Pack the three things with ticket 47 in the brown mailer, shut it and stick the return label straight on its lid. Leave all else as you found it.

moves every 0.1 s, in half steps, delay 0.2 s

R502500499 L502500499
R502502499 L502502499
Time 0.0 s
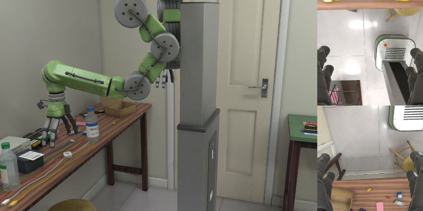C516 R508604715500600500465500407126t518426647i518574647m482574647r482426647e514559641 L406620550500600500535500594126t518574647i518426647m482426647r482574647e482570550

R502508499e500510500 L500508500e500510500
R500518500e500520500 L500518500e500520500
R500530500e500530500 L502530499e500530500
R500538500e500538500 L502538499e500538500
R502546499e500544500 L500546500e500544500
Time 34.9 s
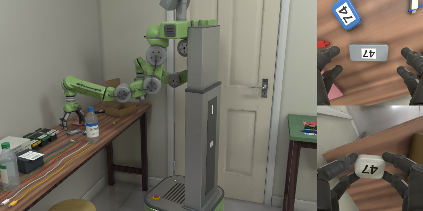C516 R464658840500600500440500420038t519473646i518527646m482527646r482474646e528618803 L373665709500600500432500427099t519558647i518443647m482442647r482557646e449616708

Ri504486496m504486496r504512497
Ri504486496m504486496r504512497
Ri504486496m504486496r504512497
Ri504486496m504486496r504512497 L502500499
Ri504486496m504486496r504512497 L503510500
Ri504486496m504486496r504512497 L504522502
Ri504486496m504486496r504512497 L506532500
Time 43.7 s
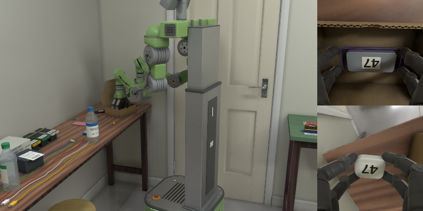C516 R464658840500600500440500420038t519473646i518527646m482527646r482474646e528619803 L432672804500600500441500420098t518556647i518442646m482441646r482559646e474625741

Ri505486496m505487497r505512497 Lt500499499
Ri505486496m505486496r505512497 Lr500498500
Ri505486496m505486496r505512497
Ri505486496m505486496r505512497
Ri505486496m505486496r505512497
Ri505486496m505486496r505512497
Ri505486496m505486496r505512497 L500490497
Ri505486496m505486496r505512497 L500474497
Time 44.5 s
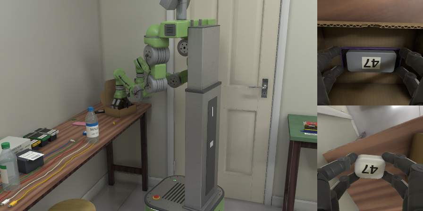C516 R464658840500600500440500420038t519473646i518527646m482527646r482474646e528619803 L432672804500600500440500420095t518555646i518444646m482444646r482556646e474625741

Ri505486496m505486496r505512497 L502452499
Ri505486496m505486496r505512497 L502430499
R496496493i505486496m505486496r505512497 L497428490500504500500t500495500i500506500m500506500r500493500
R487492482501500502500i505486496m505486496r505512497e496490495 L487446475501512502500t500490500i500512500m500512500r500488500e496480501
R472486463503500503500i505486496m505486496r505512497e494490492 L471466456502524506500t500490500i500513500m500513500r500487500
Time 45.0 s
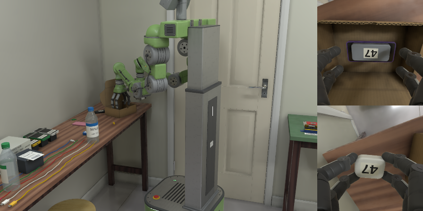C516 R464658840500600500440500420038t519473646i518527646m482527646r482474646e528619803 L432660804500600500440500420095t518555646i518444646m482444646r482556646e474620742

R455482444504500507500i505486496m505486496r505512497 L458478434505536509500t500492500i500513500m500512500r500487500
R444482430506500510500i505486496m505486496r505512497 L446484420506542508500i500512500m500512500r500487500
R436482423506500510500i505486496m505486496r505512497 L438488414506544508500t500496500i500512500m500512500r500488500
R433488423505500509500i505486496m505486496r505512497 L438490414506544510500t500495500i500512500m500512500r500488500
R431498424502500506500t499513496i505484495m505484495r505514496 L440490412506544510500t500491500i500512500m500512500r500488500
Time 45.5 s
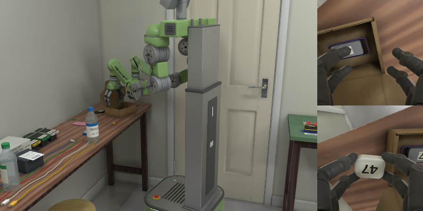C516 R453655827494600504440500420038t519473646i518527646m482527646r482474646e525618800 L421652788495600506420499441065t518543646i518462646m482462646r482537646e473618734

R439502424497500500500t499515495i505481494m505482494r505517495 L447488414505544509500t500488500i500512500m500512500r500488500
R453500419492500491500t499516494i505479493m505479493r505519494 L456486419505542509500t500488500i500511500m500512500r500490500
R472496429490500488500i505479493m505480493r505519494 L469486432505534509500t500489500i500505500m500505500r500496500
R489492449492500491500t499516495i505479493m505480493r505519494 L483488452502524506500t500489500i500504500m500505500r500496500
R498490473i505479493m505480493r505518494 L494492474501514504500t500499500i500503499m500503499
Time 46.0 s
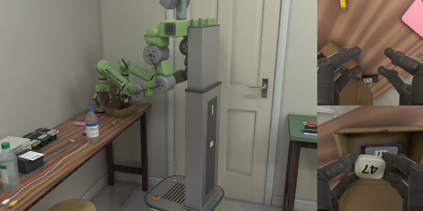C516 R436654804498600502440501420037t519474646i518527646m482526646r482474646e511616796 L405649764490598516402494479031t518527646i518480646m482480647r482520646e473618720

R502494490497500500500i505479493m505480493r505518494 L501496492500506503500t500496499i500512497m500512497r500488497
Rt499513496i505483495m505483495r505515496 Lt500497500i500501500m500501500r500499500
Rt499510497i505486496m505487496r505511497e501482502 Lt500497501
Rt499511497i505485496m505485496r505512497 Lt500497501
Rt499513496i505483495m505483495r505515496 Lt500498499i500504499m500504499r500496499
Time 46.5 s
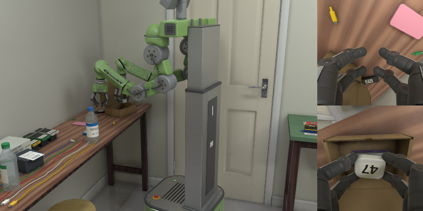C516 R436653800500600500440500420038t519473646i518527646m482526646r482474646e509615795 L404648761490598517401492486018t518520646i518486645m482486645r482514645e474618718

R503498500500500500500t499515495i505480494m505481494r505518495 Lt500498500i500499500m500499500r500501500
Rt499516495i505479493m505480494r505519494
Ri505479493m505480494r505519494 Li500497501m500497501r500503501
Ri505479493m505480493r505518494
R501498502i505479493m505480493r505518494 L501498502
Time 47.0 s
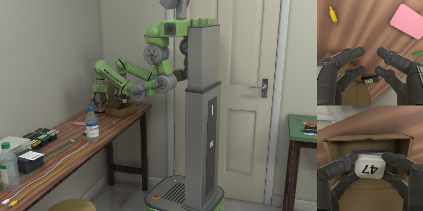C516 R436653800500600500440500420037t519473646i518527646m482526645r482474646e509614795 L404648761490598517401492486020t518518647i518482646m482482646r482518646e474618719

Rt499514496i505482495m505482495r505516496
Rt499516495i505479493m505480494r505518494
Ri505479493m505480494r505518494
Ri505479493m505480493r505519494
R501500502i505479493m505480493r505518494
R495508507t499513496i505483495m505483495r505515496
R486518512t499511497i505485496m505486496r505512497
R483532514t499513496i505483495m505483495r505515496e487508506
R485546513t499515495i505480494m505481494r505518495
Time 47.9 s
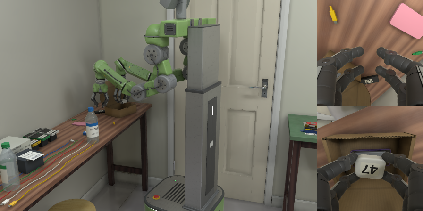C516 R434655802500600500440500420038t519473646i518527646m482526646r482474646e508615796 L404648761490598517401492486020t518518647i518482647m482482647r482518647e474618719

R491550508t499516495i505479493m505480494r505519494
R500548503i505479493m505480494r505519494
R503534500i505479493m505480494r505519494
R503522500t499512497i503484496m503485496r503514496
R502508499t500504499i501495499m501495499r501505499
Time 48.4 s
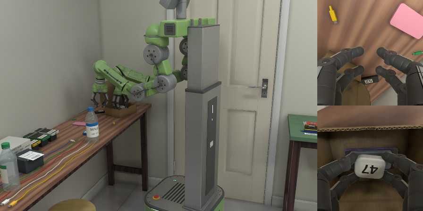C516 R432667804500600500440500420037t519473646i518527646m482526646r482474646e507619796 L404648761490598517401492486020t518518647i518482647m482482647r482518647e474618719

Rt500499500i500501500m500501500r500499500
R503500500500498500500t500499500i500501500m500501500r500499500
Rt500498500i500501500m500502500r500498500
Rt500498500i500502500m500502500r500498500
Rt500494500i500506500m500505500r500493500
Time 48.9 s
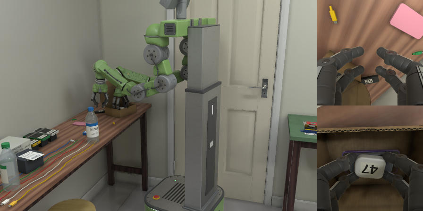C516 R432669804500600500441500419041t519472646i518529646m482528646r482472646e507620796 L404648761490598517401492486020t518518647i518482647m482482647r482518647e474618719

Rt499489500i500511500m500509500r500488500
Rt499492500i500512500r500486500
Ri500511500r500488500
Ri500508501m500503501r500492501
Ri500504501m500502501r500499501
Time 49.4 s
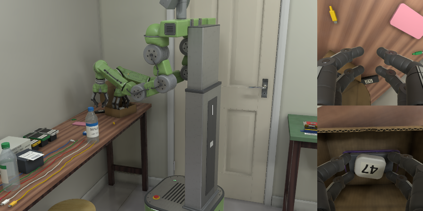C516 R432669804500600500441500419061t518462646i518539646m482536646r482461646e507620796 L404648761490598517401492486020t518518647i518482647m482482647r482518647e474618719

Ri500500501m500502501r500503501
Ri500496500m500503501r500505500
Ri500495500
hold
Ri500496500
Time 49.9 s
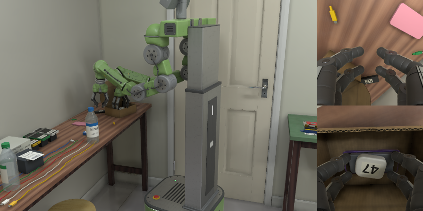C516 R432669804500600500441500419065t518461646i518543647m482538647r482460647e507620796 L404648761490598517401492486020t518518647i518482647m482482647r482518647e474618719

Ri500496500m500503500
hold
hold
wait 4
Rm500501500
Rm500500501
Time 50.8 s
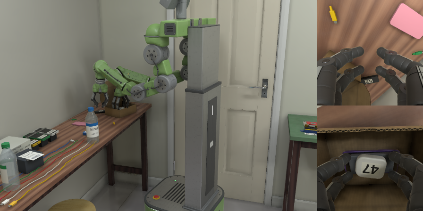C516 R432669804500600500441500419061t518461646i518538647m482540647r482461647e507620796 L404648761490598517401492486020t518518647i518482647m482482647r482518647e474618719

Rm500499500
hold
hold
Ri500501500
Rm500499500
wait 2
R502488499 L498494507501506502500
R502470499 L490486516503512503500
R503446500501498502500 L483472533506524508500
R503428500503496503500t500501501i500499500m500499500r500501500 L479454546510538512500
R507428499510486512500t500506501i500493500m500493500r500507500 L484440553510546512500
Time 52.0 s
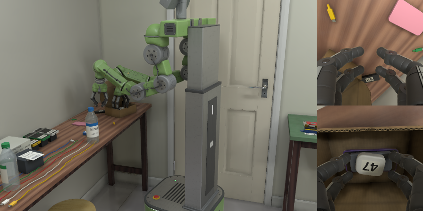C516 R432666804500600500441500419061t518461646i518539647m482539647r482461647e507619796 L403647763490598518401491490020t518518647i518482647m482482647r482518647e472617719

R516440500518472521500t500512500i500488500m500488500r500512500 L491432555510550512500
R523454502522464526500t500512500i500488500m500488500r500512500 L502434556509552514500
R529462507522464526500t500513500i500488500m500488500r500512500 L512440558506552513500
R536470515524462522500t500510500i500489500m500488500r500512500 L513462557505548509500
R539474525527458519500t500504499i500493499m500494499r500506499 L511486553504542507500
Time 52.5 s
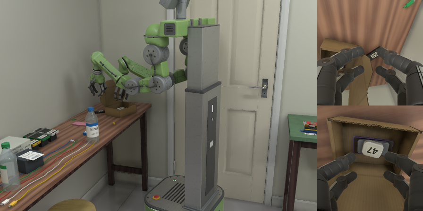C516 R434649804484598510457502410042t518472647i518529647m482530647r482470647e515617794 L399632777490594531407480531020t518518647i518482647m482482647r482518647e465610725

R543478532527456517500t500501500i500499500m500499500r500501500 L505508540501526504500
R546480537526456512500t500501500i500499500m500499500r500501500e543514501 L502522524501512502500e502492506
R543482542525454508500t500507498i500491497m500490497r500510497 L502520512
R539482546522452505500t500502500i500497500m500497500r500503500
R530482551519450497500t500504499i500494498m500494498r500506498
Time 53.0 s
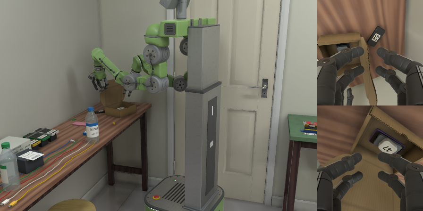C516 R444642812461590521493520402025t518480647i518521647m482521647r482479647e535624793 L401629790496593535422475558020t518518647i518482647m482482647r482518647e462605730

R518480553515448493500t500498501i500503501m500503501r500497501
R504476554512448490500i500502501m500502501r500498501
R490472553508448488500
R473466552504448486500
R457462549500448484500
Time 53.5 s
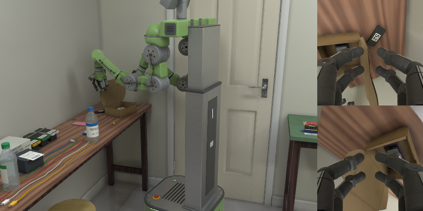C516 R450637825454588514539533414018t518483646i518517646m482517646r482483646e540622795 L401631790495593536422474557020t518518647i518482647m482482647r482518647e462605730

R451464541500456487500e413450555
R453472529499466490500
R466492515500478494500
R480512504
R492516499
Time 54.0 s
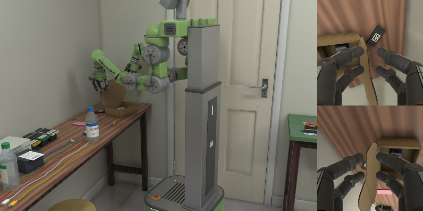C516 R439628837464593495575526439020t518482646i518518646m482518646r482482646e520609807 L401631790495593536422474557020t518518647i518482647m482482647r482518647e462605729

R499506498
hold
hold
R502500499
hold
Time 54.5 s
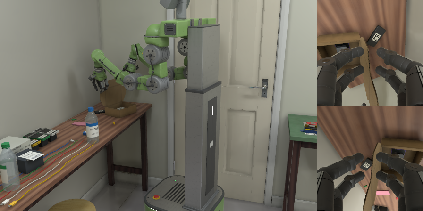C516 R436630838464593494577526442020t518482646i518518646m482518646r482482646e517609808 L401631790495593536422474557020t518518647i518482647m482482647r482518647e462605729

R502500496
hold
hold
R499510496 L503510500
R498520494 L504520502
R498526491 L507528505
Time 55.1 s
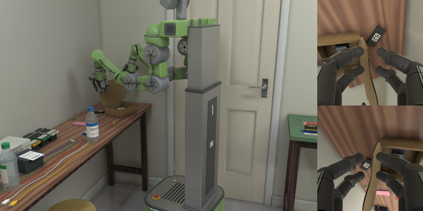C516 R436631837464593495577526442020t518482646i518518646m482518646r482482646e518610808 L401631790495593536422474557020t518518647i518482647m482482647r482518647e463606729

R498528491t500502500i500497500m500498500r500502500 L505528506t500497500i500503500m500503500r500497500
R498528491t500504500i500495500m500495500r500505500 L507526505t500495500i500505500m500505500r500495500
R498520494t500504500 L505520503t500495500m500505500
R500512497t500504500i500495500m500495500r500505500 L504512502t500495500i500505500m500505500r500495500
Rt500504500i500495500m500495500r500505500 Lt500495500i500505500m500505500r500495500
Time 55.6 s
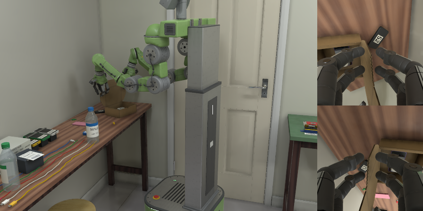C516 R435638835465593494577526442014t518485646i518515647m482515647r482485646e519614807 L402638792495593536422474557013t518514647i518485647m482485647r482515647e464610729

Rt500504500i500495500m500495500r500505500 Lt500495500i500505500m500505500r500495500
R502498499498500501500t500504500i500495500m500495500r500505500 L503498497t500495500i500505500m500505500r500495500
R505498496498506501500t500504500i500495500m500495500r500505500 L506498495501494502500t500495500i500505500m500505500r500495500
R511498491498512504500t500504500i500500499m500495500r500499500 L511500491503486500500t500497498i500506497m500505497r500494497
R517500486498522507500t500501500i500498499m500499499r500502499 L518500487507478499500t500489494i500518491m500517491r500482491
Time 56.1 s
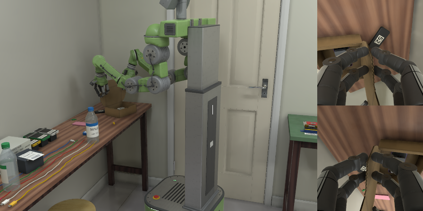C516 R435639835464593494577526442003t518490646i518509647m482509647r482490647e519614807 L402639792495593536422474557002t518508647i518490647m482491647r482510647e464610729

R521502482496530508500t500508496i500486494m500487494r500514494 L523502484512470498500t500481488i500528483m500527483r500473483
R523502481495532509500t500516491i500475487m500476486r500526486 L526502484512468498500t500479487i500529481m500530481r500471481
R523504481493532511500t500522487i500470481m500469480r500532480 L524504485512466498500i500528483r500472483
R520506480493534511500i500472482r500529481 L524506488512466498500
R517508483493536511500i500473483r500529482 L522506489512466495500i500527484r500473483
